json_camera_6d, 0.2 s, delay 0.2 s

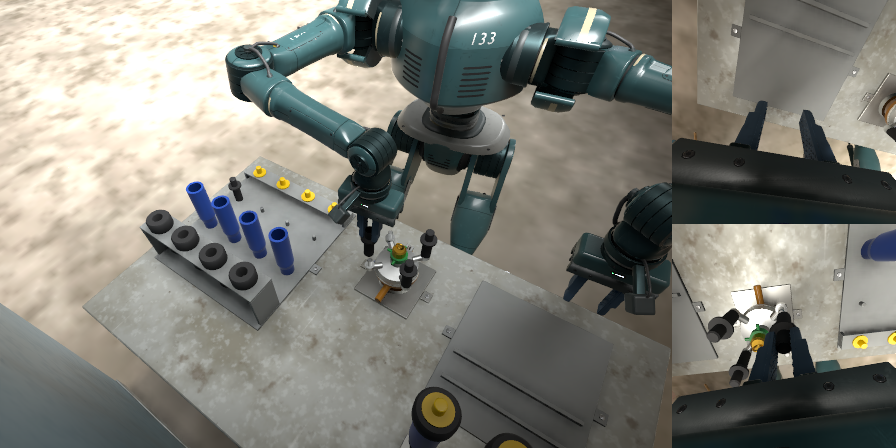R 67 17 780, 5 62 78, -87 -35 33, 16. L 406 122 634, 5 64 76, -86 -37 36, 40. Base. Camera 1537, -5 -64 -77
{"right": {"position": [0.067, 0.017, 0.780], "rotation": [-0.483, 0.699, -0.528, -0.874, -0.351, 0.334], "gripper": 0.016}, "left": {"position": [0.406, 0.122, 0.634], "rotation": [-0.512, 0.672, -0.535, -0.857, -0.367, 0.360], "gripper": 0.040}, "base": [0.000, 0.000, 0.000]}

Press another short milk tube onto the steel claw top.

{"right": {"position": [0.070, 0.026, 0.787], "rotation": [-0.482, 0.700, -0.527, -0.874, -0.347, 0.339], "gripper": 0.008}, "left": {"position": [0.405, 0.122, 0.634], "rotation": [-0.512, 0.671, -0.535, -0.858, -0.368, 0.360], "gripper": 0.040}, "base": [0.000, 0.000, 0.000]}
